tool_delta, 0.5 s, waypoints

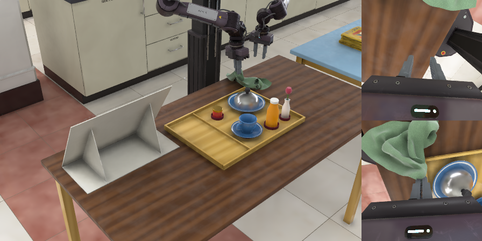R 263 952 1830, 10 99 -8, 62 -12 -78, 2. L 400 974 2050, 0 100 0, -85 0 53, 36. Base. Camera 1062, 0 56 83, 100 1 0

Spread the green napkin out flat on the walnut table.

R551575500494503500498 L500500500500500500500 B500500500
